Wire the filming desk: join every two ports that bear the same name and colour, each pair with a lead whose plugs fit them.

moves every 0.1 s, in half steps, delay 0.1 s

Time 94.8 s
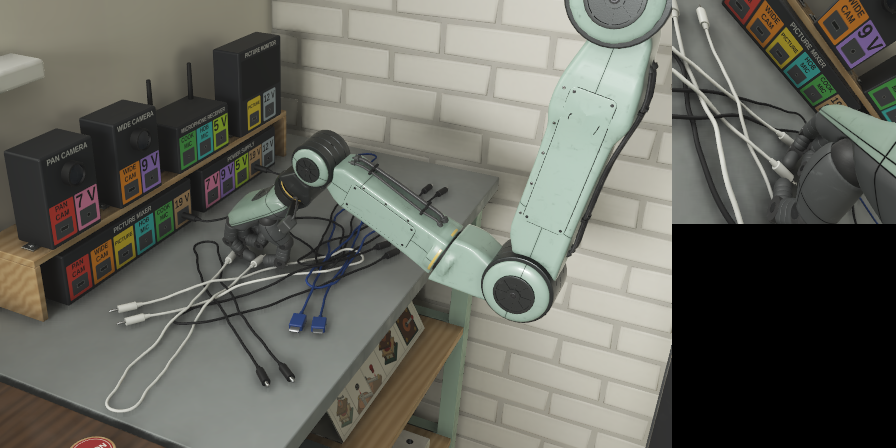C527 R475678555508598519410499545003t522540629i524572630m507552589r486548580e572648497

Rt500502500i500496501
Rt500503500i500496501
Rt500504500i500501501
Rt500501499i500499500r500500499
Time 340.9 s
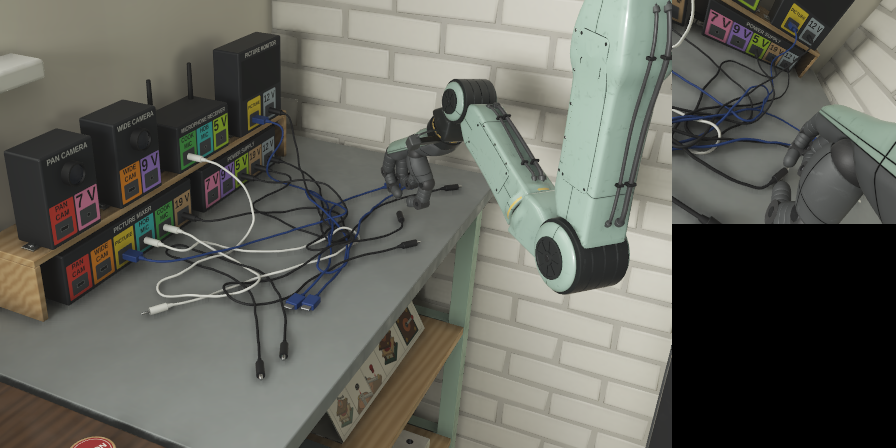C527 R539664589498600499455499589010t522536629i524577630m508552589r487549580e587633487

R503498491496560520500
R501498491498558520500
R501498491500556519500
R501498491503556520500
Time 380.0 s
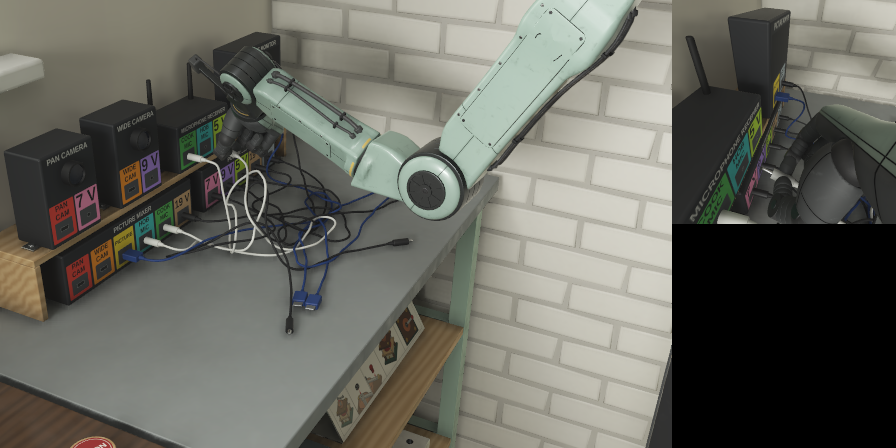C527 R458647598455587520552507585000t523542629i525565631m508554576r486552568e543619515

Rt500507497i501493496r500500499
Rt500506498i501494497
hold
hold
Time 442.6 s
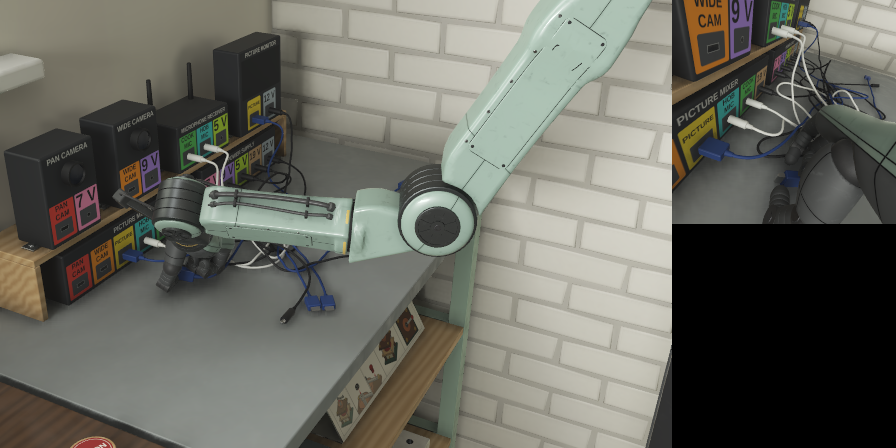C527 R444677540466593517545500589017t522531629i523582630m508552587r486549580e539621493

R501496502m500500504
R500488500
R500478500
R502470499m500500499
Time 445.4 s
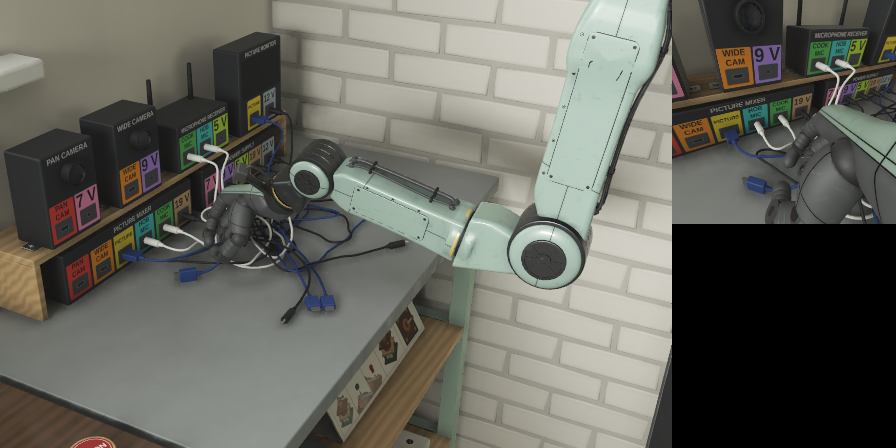C527 R456667543449584482466500594010t522536629i523577631m508552590r486549580e578632493

hold
hold
R488504496500502500500
R476512491500504500500
R464522487500504500500
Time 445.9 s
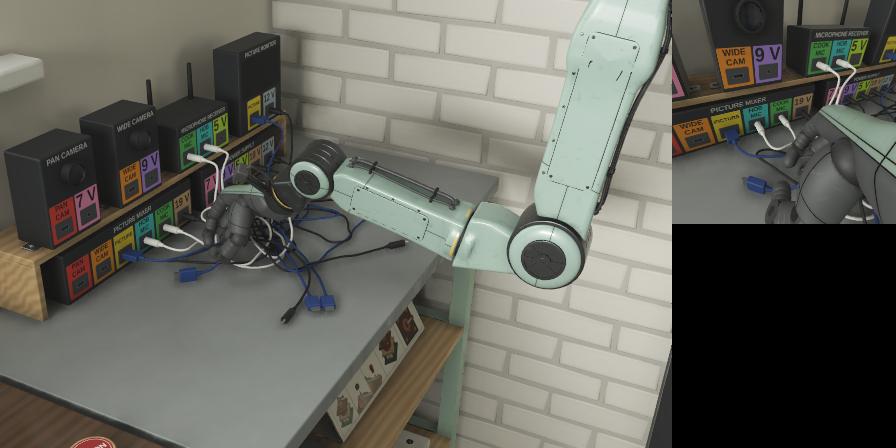C527 R455667542449584482466500594010t522536629i523577631m508552590r486549580e577632493

R459528484
R473534488500502500500
R488538496
R498532501
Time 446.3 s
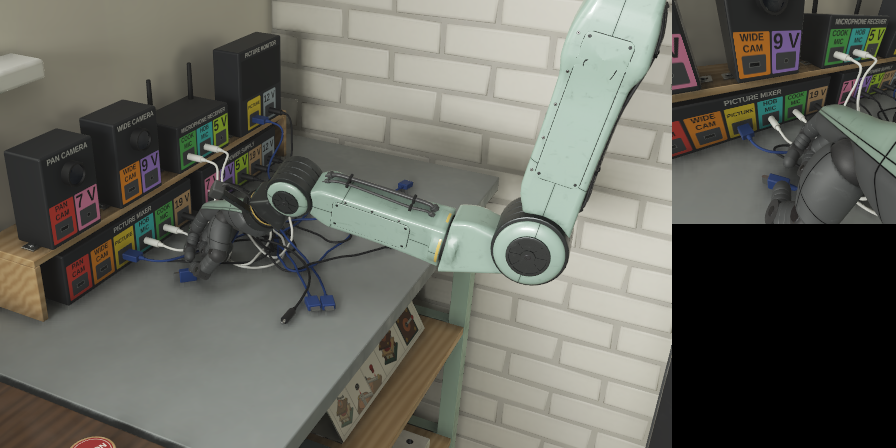C527 R448673540449584483468500595010t522536629i523577631m508552590r486549580e572631494

R500520500
R502510499
hold
Rr500499500
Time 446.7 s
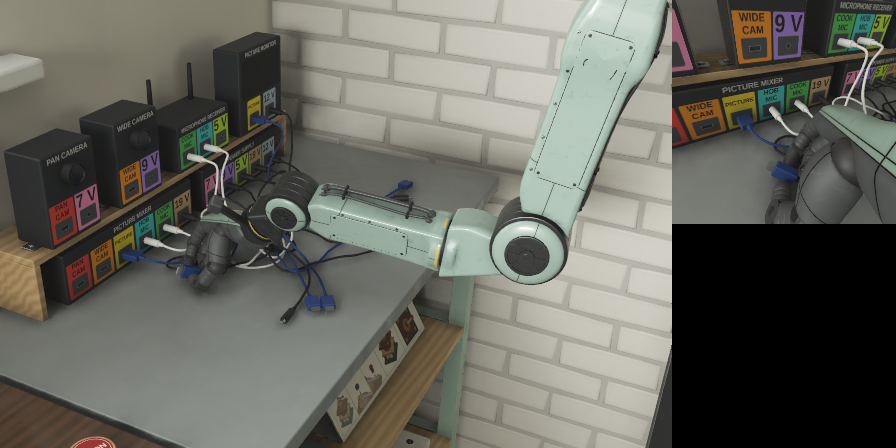C527 R447678540448584483469500595010t522536629i523577631m508552590r486549580e571631494

hold
hold
Ri500500499r501500500
Rt500502500i500498500
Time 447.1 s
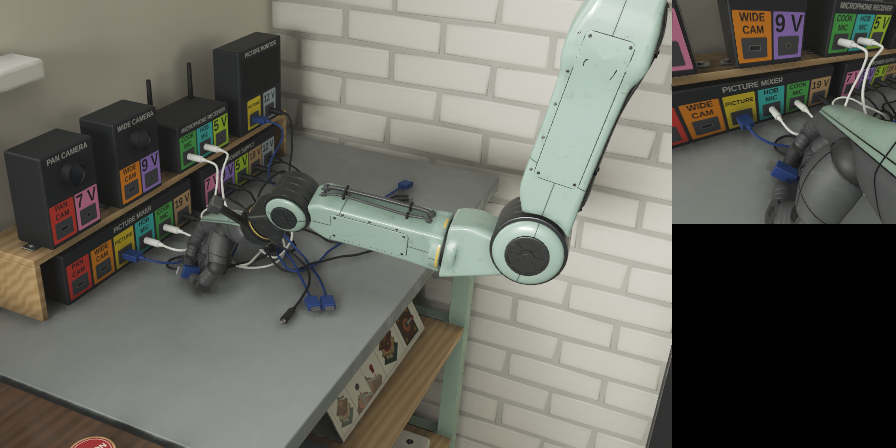C527 R447678540448584483468500595010t522536629i523577631m508552590r486548580e571631494

R504502501t500505500i501495500
R507502502
Ri501495500r499500500
Ri501495500
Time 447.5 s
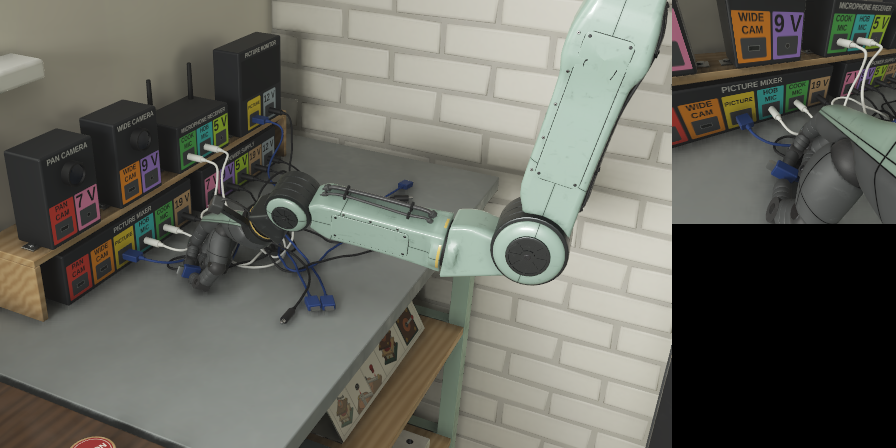C527 R448678540448584483468500595004t522539629i524573631m508552590r487548580e572631494

R503502501i500495500
Rt500502500i500495500
Rt499500500i500499500
Rt500502499i500497499m500500499r500500499
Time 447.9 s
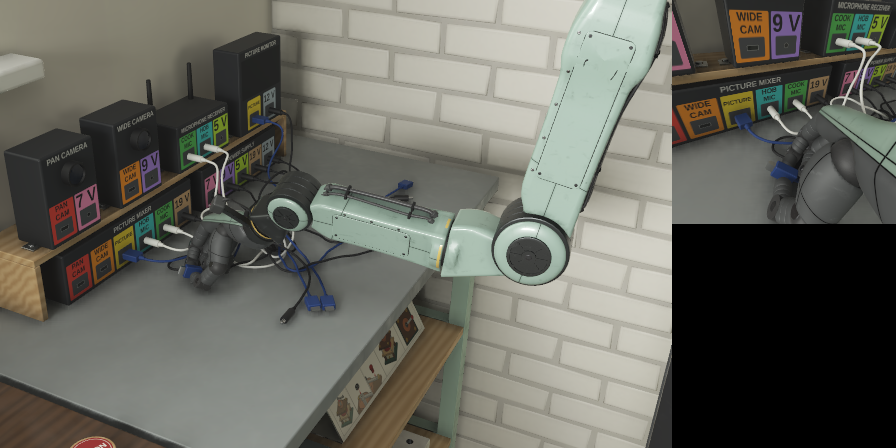C527 R448678540449584483469500595001t522541629i524568631m508552590r486548580e572631494

R500498500t500505498i501495497m500499496r501500497
R500494500r501500496
R499490496501492502500m500500496
R494488489499484503500m500500496r500500496
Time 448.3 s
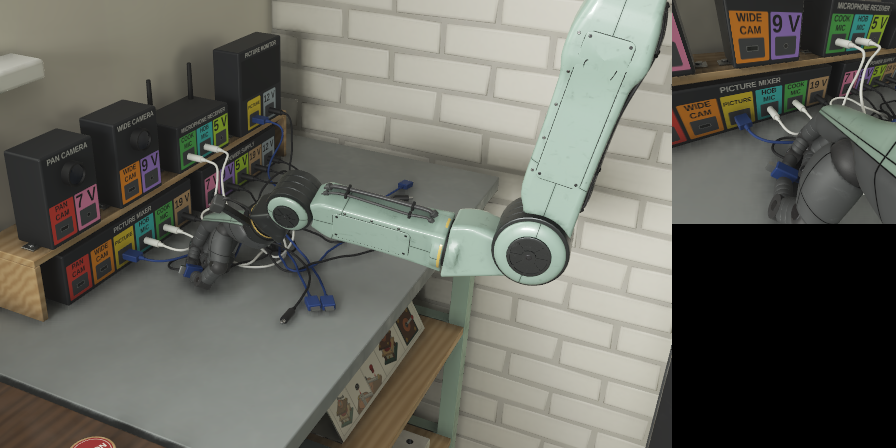C527 R448677540449584483469500595000t522541628i525567631m508552587r487548577e572631494

R489490480498476501500i501495498m500500496
R486492471499470503500m500500496r500500497
R484494463499468503500m500500496r500501497
R482496460499468503500
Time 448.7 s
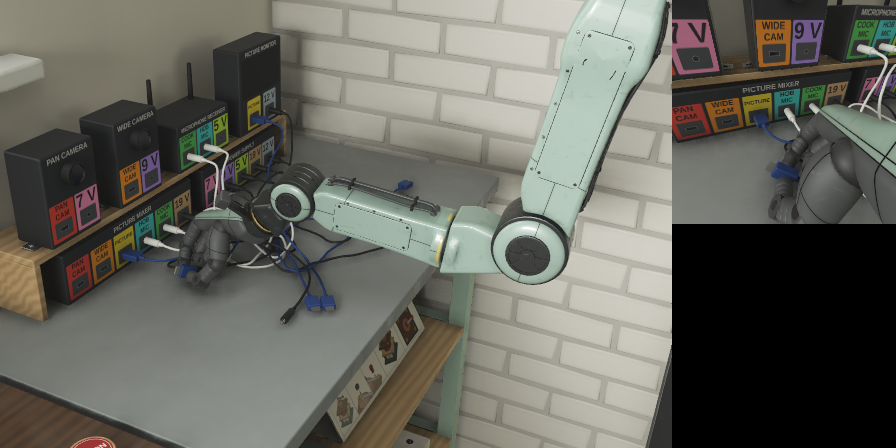C527 R446675535451583474453500588000t522542629i525567631m508552582r487548573e572631494

R480500458499468503500t501505498m500500496r500501497
R479502456498468501500
R478504454498468501500m500501497r500501497
R478506454499470503500
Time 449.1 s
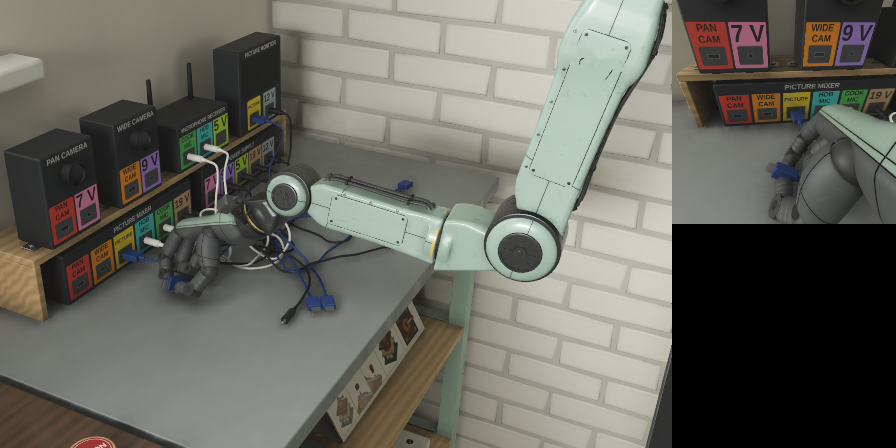C527 R442675526458583462433500574000t522542628i525567631m508552578r487549570e569631496

R482512460498476501500
R487512468498484501500m500501499r499502499
R491512480498492501500
R496512487
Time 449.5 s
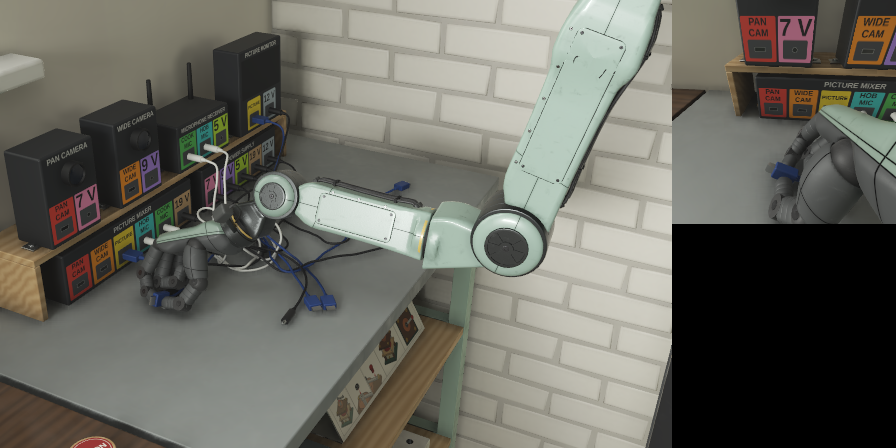C527 R439677517465582455420500560000t522542628i525567631m508553576r487551568e565630497

hold
hold
hold
hold
hold
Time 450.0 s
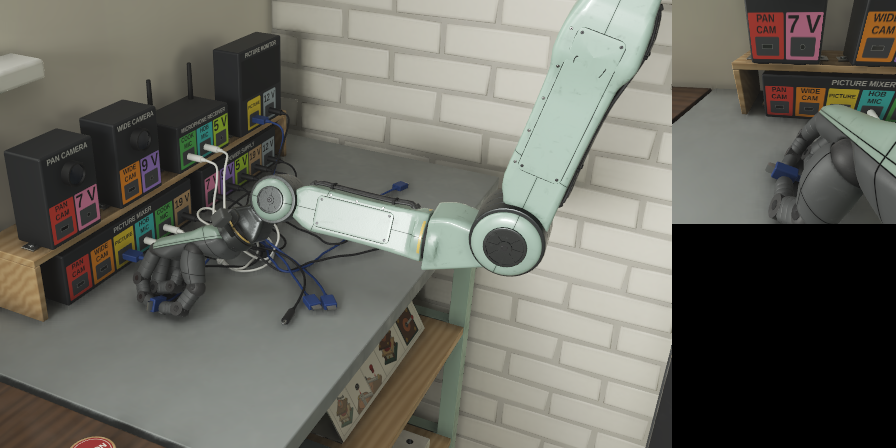C527 R438678515466582454420500559000t522542628i525567631m508554575r486552567e565630497

hold
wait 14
R503502503
R510498511
R516498522500504500500
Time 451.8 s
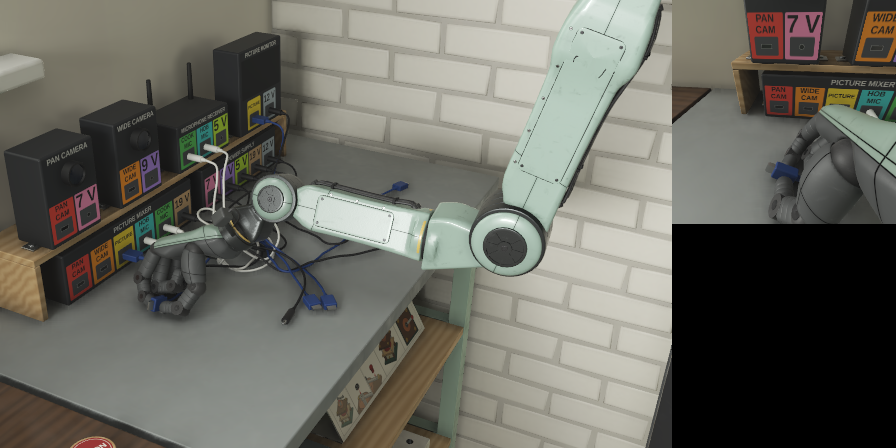C527 R439678516466582454420500559000t522542628i525567631m508554575r486552567e565630497

R520498529502504499500
R521498531
R518498530500504500500
R513504521
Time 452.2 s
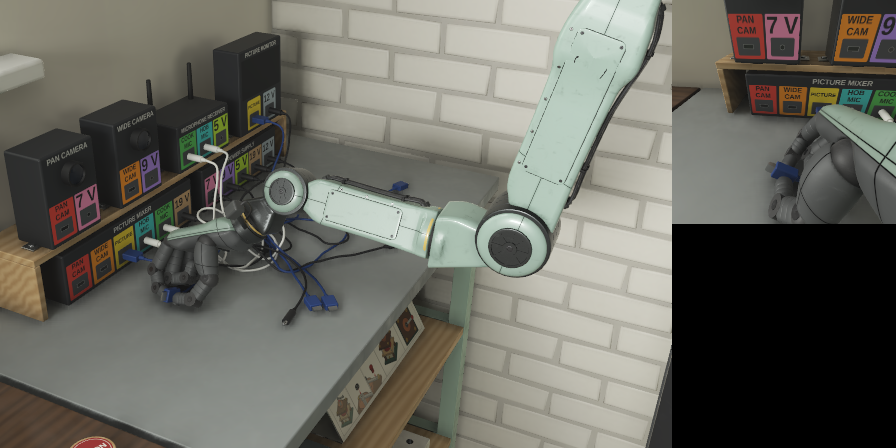C527 R443677522465582455421500561000t522542628i525567631m508554575r486552567e567631497

R509508514501502497500
R504506507
hold
hold
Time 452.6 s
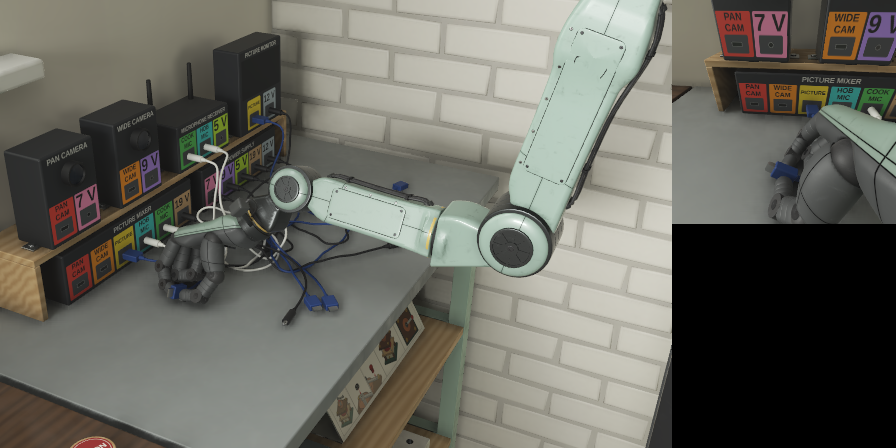C527 R445678525465583456422500562000t522542628i525567631m508554575r486552567e568631497

hold
Rt500504499i500496498m500500501r501499501
Rt500501500i500501499m500499506r501498505
Rt500497500i499506499m500498509r501497509
Rt500496500i499508500m500500507r500498510
Rt500495500i499507500m500500504r500499508
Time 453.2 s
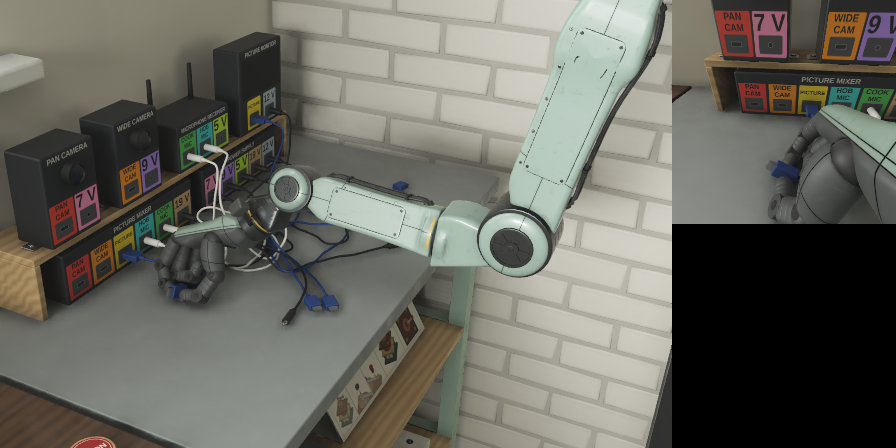C527 R445678525465583457422500562002t522541628i524571630m508552582r487549573e568631497

Rt500497500m500500503r500500507
Ri500501500m500500503r500500505
Rr500500504
R503506501m500500503
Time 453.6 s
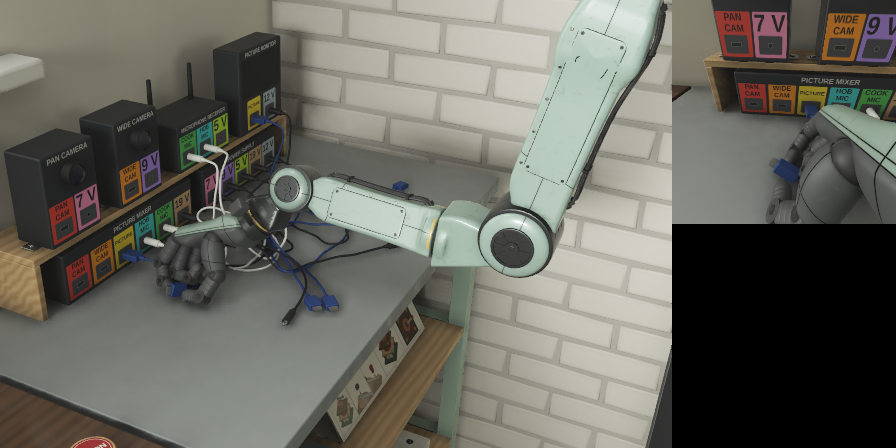C527 R445678525465583457422499563008t522537628i524576630m508552586r487548581e568631497

R504506505m500500503r500501502
R504506505r500501501
Rt500501500m500500502r500501500
hold
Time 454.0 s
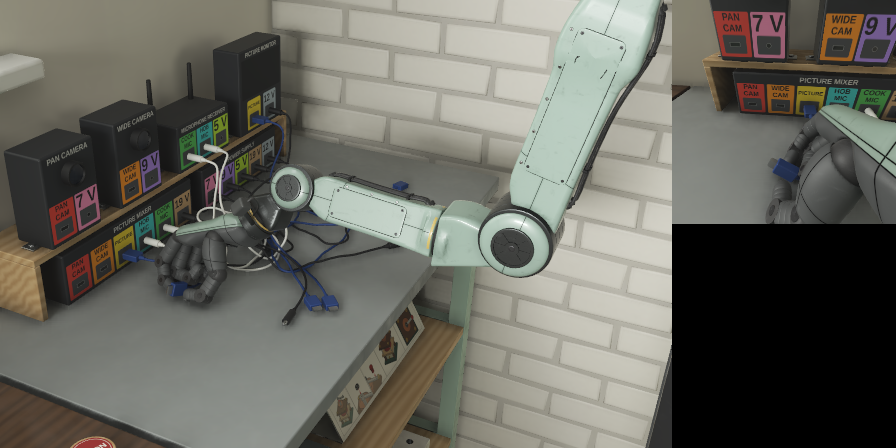C527 R445678526465583457422499562008t522537628i524576631m508552589r487548582e569631497

Rr500501499
hold
Rr500500499
Rr500500499
R503504501500496500500t500497500i500502500
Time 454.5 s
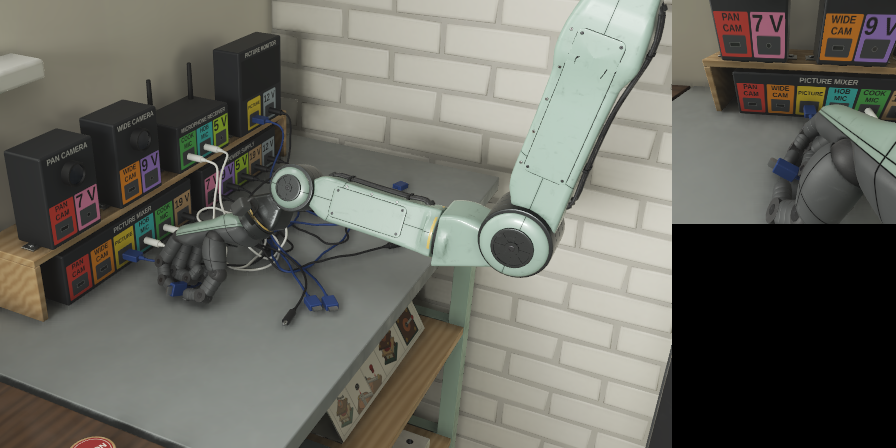C527 R445678526465583457422499562007t522538628i524576631m508552590r486549581e569631497

R501498502501488497500
R499494503503480497500m499501500r500499499
R496494506505474496500
R496496506505470496500
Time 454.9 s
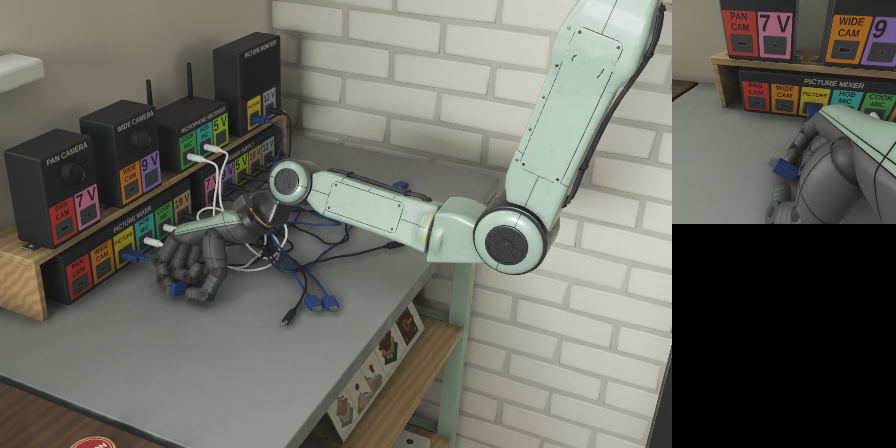C527 R446677526470585456417499555011t522535628i524578631m508552590r486549580e567630499

R497498505505470496500
R497502503505474496500m501499500
R497508503506482498500
R499508503504490499500
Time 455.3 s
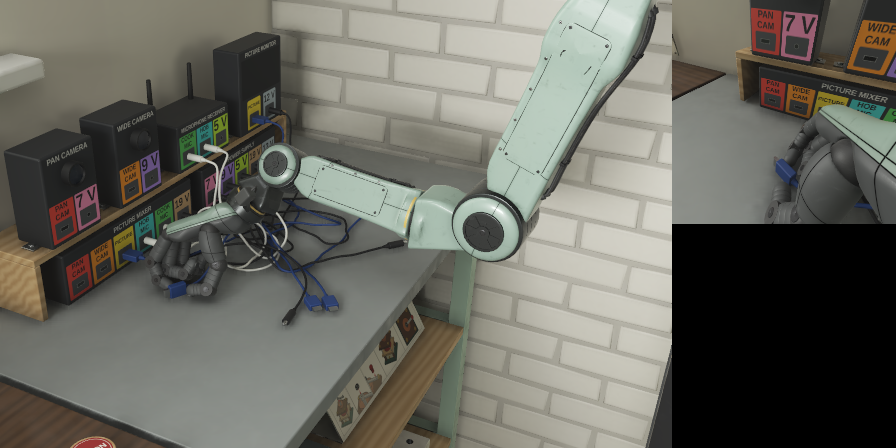C527 R445677527482587454407500536011t522535628i524578631m507553590r486548579e560628504

hold
hold
hold
Rt499500501
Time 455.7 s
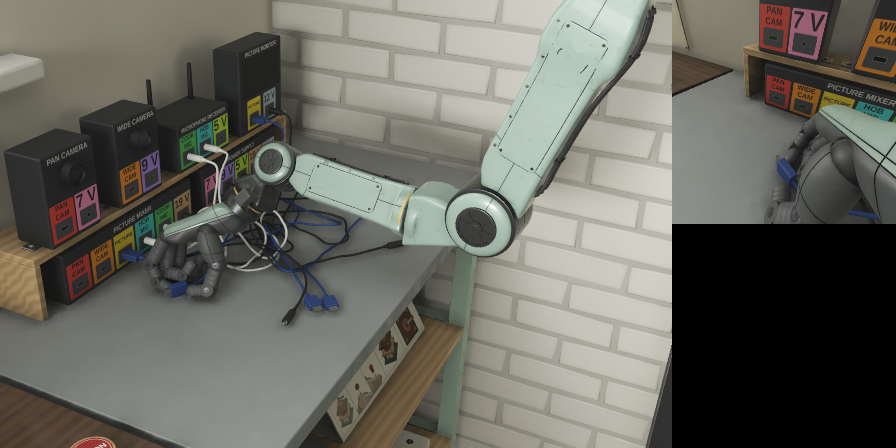C527 R445678527485588455405500532011t523535628i524578631m508552590r486548579e559627505

Ri499501500
Rt499499501
hold
R500502500500504500500
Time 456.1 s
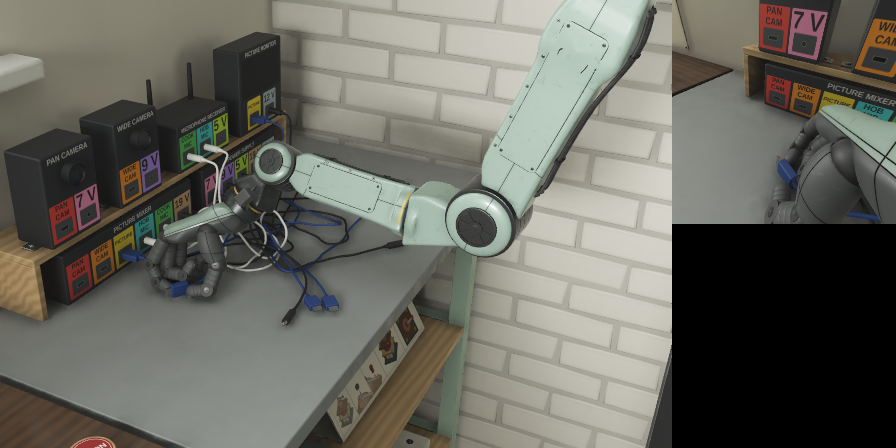C527 R445678527485588455405500532011t523535628i523578631m508552590r486548579e559627505

R503498501498514501500
R504498501498524501500
R504498501499532503500
R504498501497536503500
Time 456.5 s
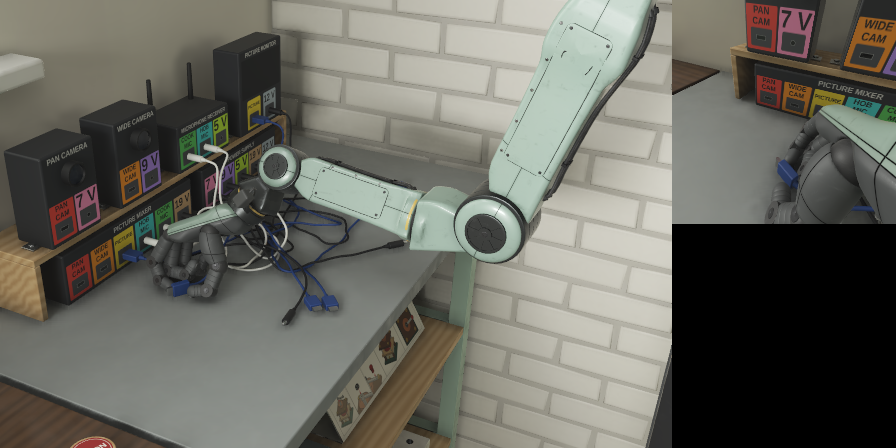C527 R446678528479588457410500544012t522534629i523579631m508552590r486548579e561629503

R504498501497538503500
R503502501498532501500
R503506501498524501500
R501504502500514500500
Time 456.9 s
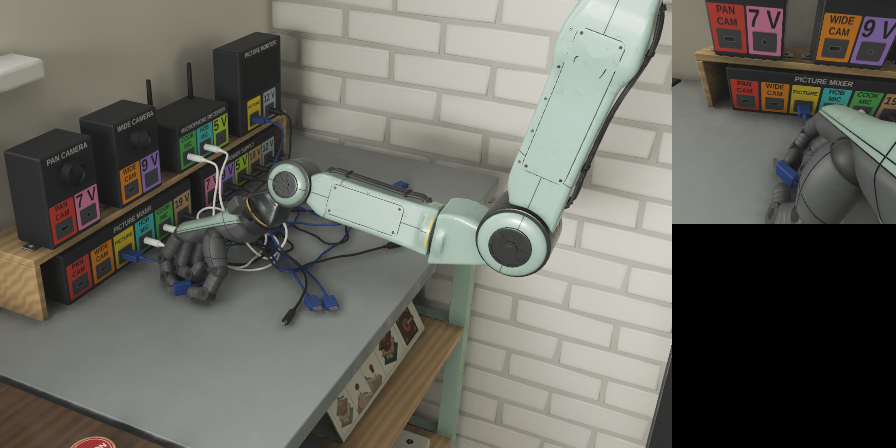C527 R446678528467586462424500565012t522534629i523579631m508552590r486548579e568631498

R502504499500506500500
Rt500501500
hold
hold
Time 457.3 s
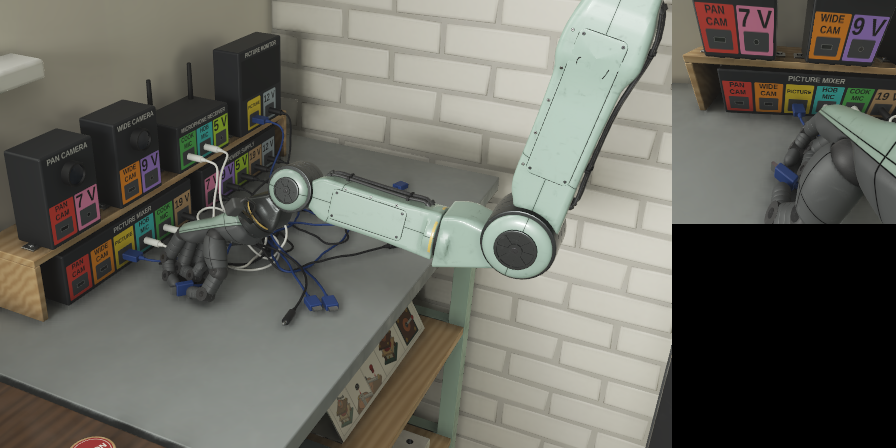C527 R446678529465586463428500569012t522535629i523579631m508552590r486548579e569631497

hold
R500494500
R500484500500502500500
R507486502502514499500
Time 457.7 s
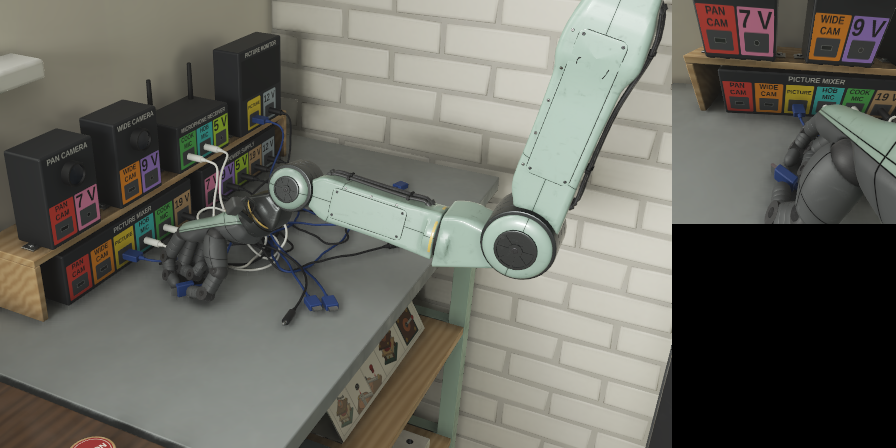C527 R446677529465586463428500569011t522535629i523579631m508552590r486548579e569631497

R513496502502522499500
R511504501502516499500t500499500
R504512501
R500514500
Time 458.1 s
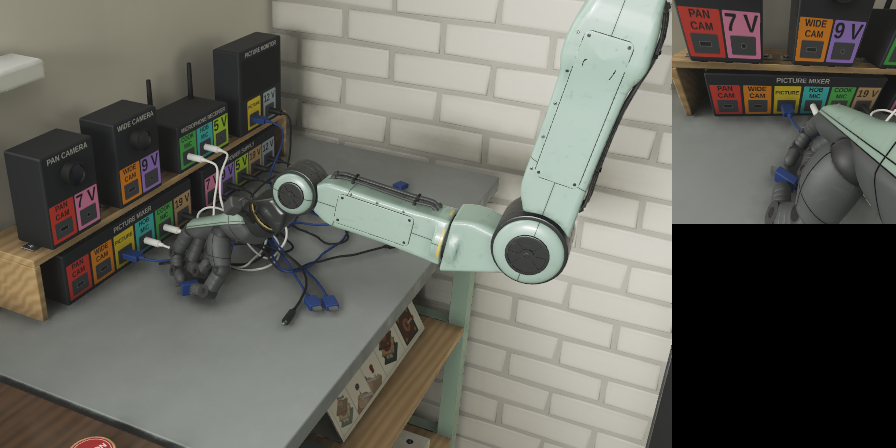C527 R448676529461587469436500577011t522535629i523579631m508552590r486548579e572631495

R500512500
hold
hold
Ri500499500
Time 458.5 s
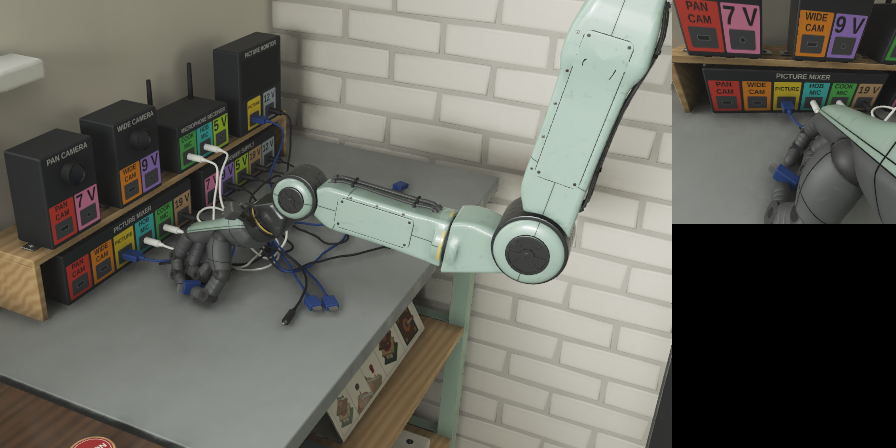C527 R448678529462587468436500577012t523535628i523579630m508552590r486548579e572631495

hold
R500502500
R500492500
R500478500
R504464501504500494500
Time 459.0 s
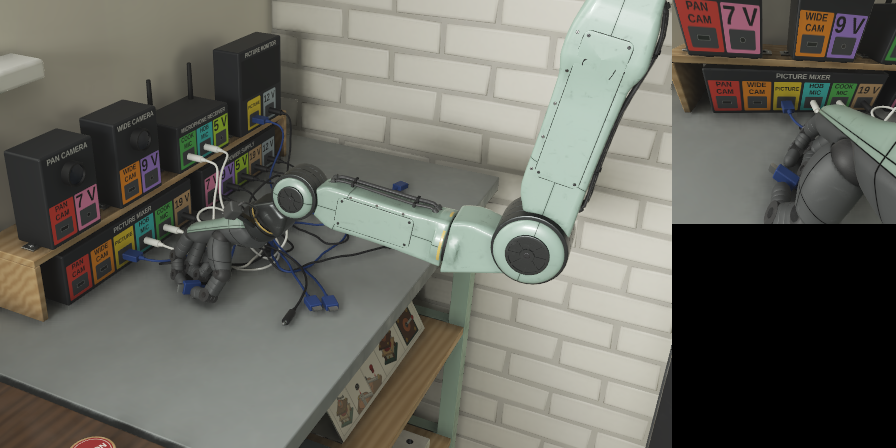C527 R448678529462587468436500577011t522534629i523578631m508552590r486548579e572631495

R511462501509498489500
R511474501511498488500
R509490501509498489500
hold
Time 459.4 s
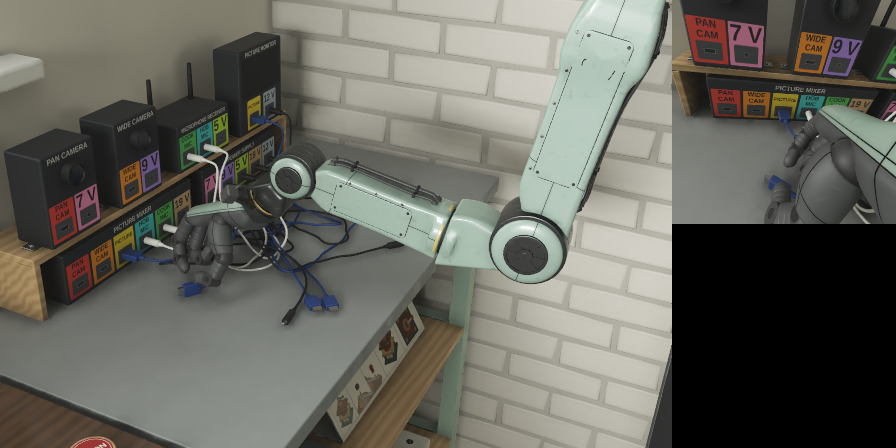C527 R450671530467591473436500577012t522534629i523578631m508552590r486548579e571631494

hold
hold
hold
R502504499
R503510497499502503500
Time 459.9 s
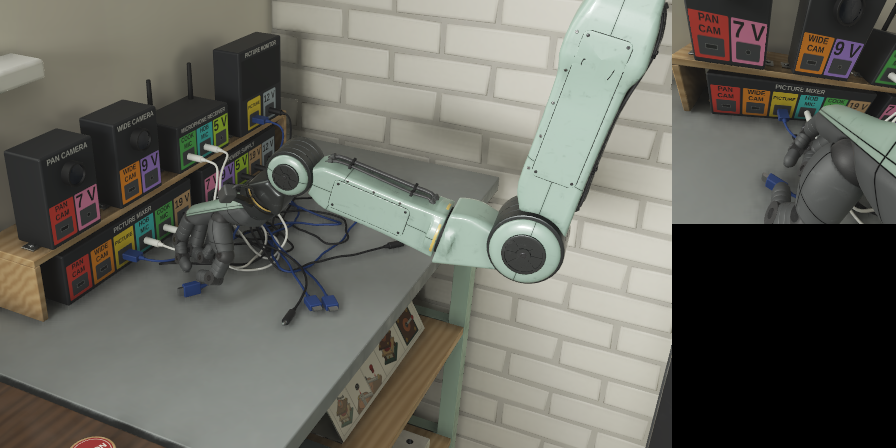C527 R451671530470592475435500576012t522534629i523578631m508552590r486548579e571631495

R503522497
R502530499
R500528500
R500522500
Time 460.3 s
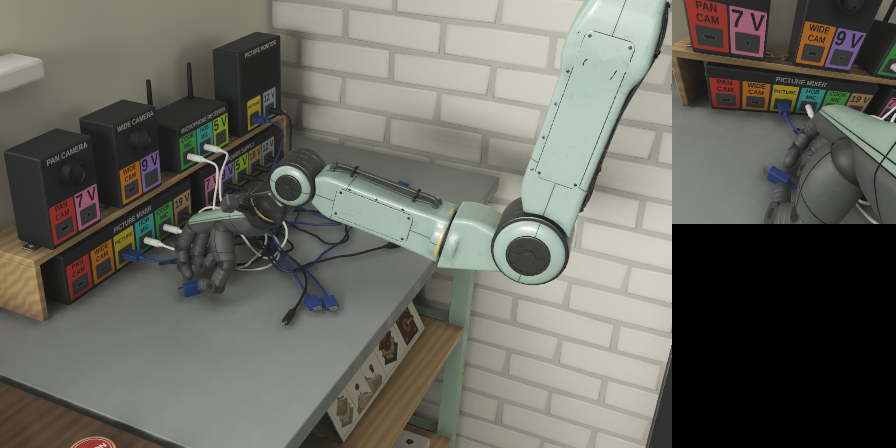C527 R451675529469592474436500577012t522534629i523578631m508552590r486548579e572631494

R500514500
R500508500
hold
hold
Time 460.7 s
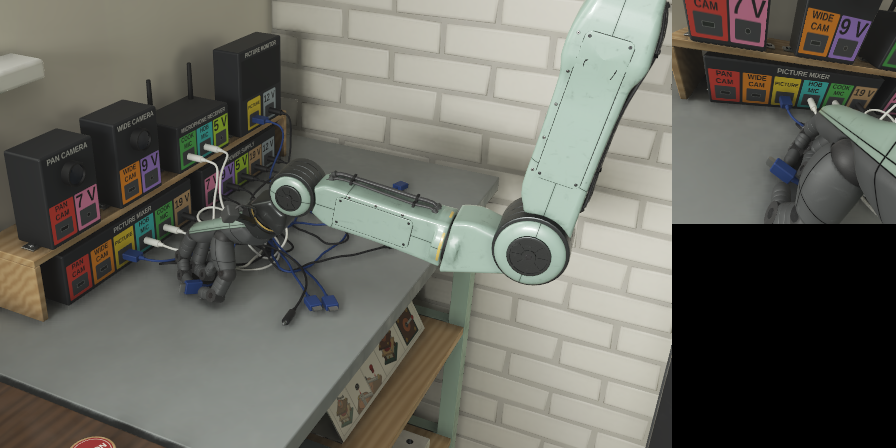C527 R451678529469591474436500577011t522534628i523578631m508552590r486548579e572631494

R501498502t500503500i501497500
R501494502t500505500i501495500
R500494500
R500496500i500495500
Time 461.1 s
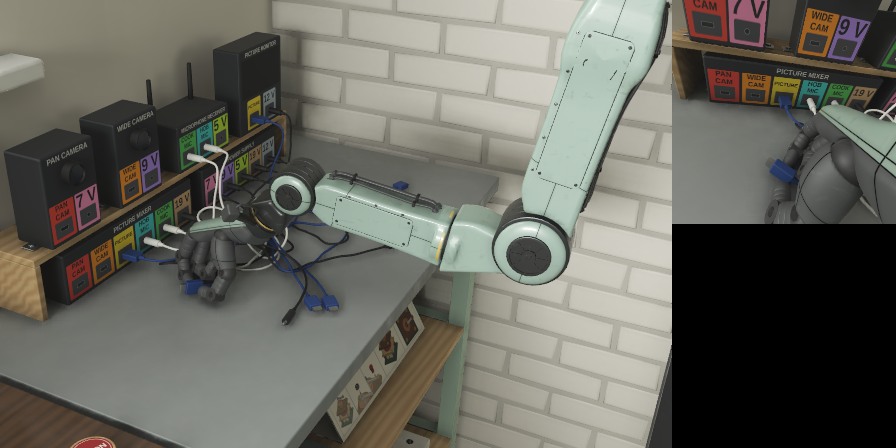C527 R451678530469592474436500577008t522537629i524575631m508552590r486548579e572632494

Ri500495500
Ri500495500
Rt500502500i501495500
Rt500503500i501495500
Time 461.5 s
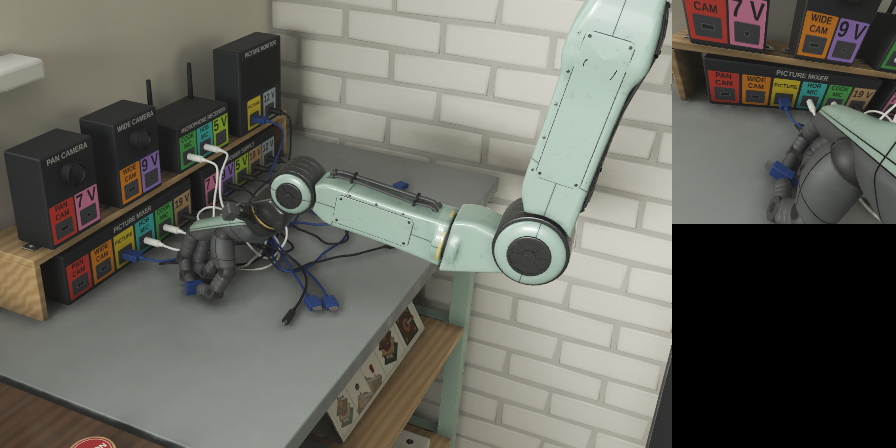C527 R451677530469592474436500577002t523540628i524570631m508552590r486548579e572631494

Rt499500500i500499500
Rt500503499i500497498m500500498r500501499
R500502500t500504499i500496498m500499496r500500496
R500504500498500501500
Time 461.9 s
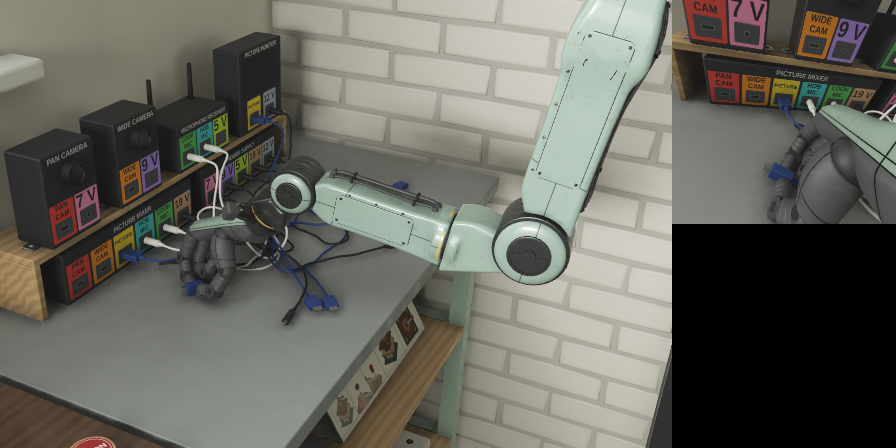C527 R451677530469592474436500577001t522540629i524567631m508552589r486548579e572631494

R502504499496500506500m500500496r500500496
R503504501492500509500m500500496r500500497
R503506501491500509500i501496498r500501497
R500508500491500509500m500500497
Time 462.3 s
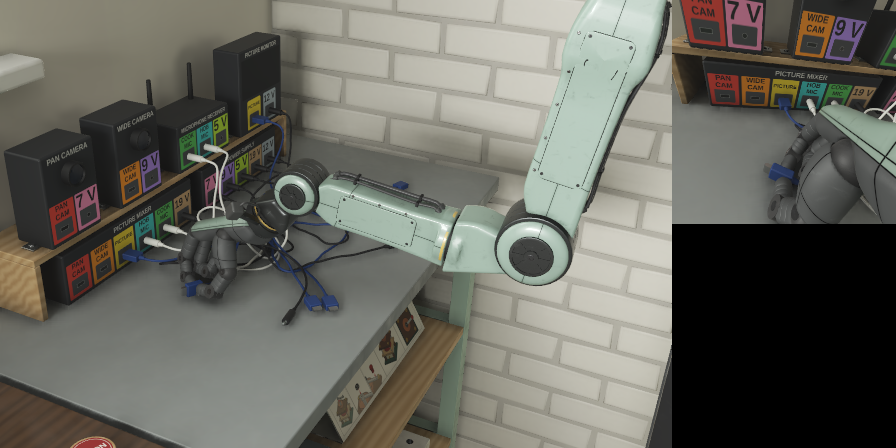C527 R451677529466589471436500577000t522541629i525567631m508552584r486548574e574632494

R502508499491500509500
R502508499493500511500m500501498r500501498
R502508499494502508500
R502506499495500504500
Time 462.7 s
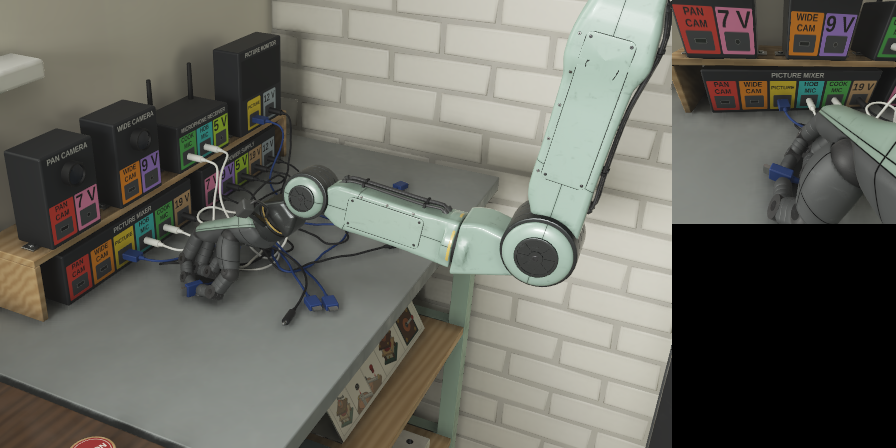C527 R451678529459585466436500577000t522541629i525567631m508552581r486549572e576632494

hold
hold
Rt501506497i501494497r500500501
R502502499t502515492i503486492
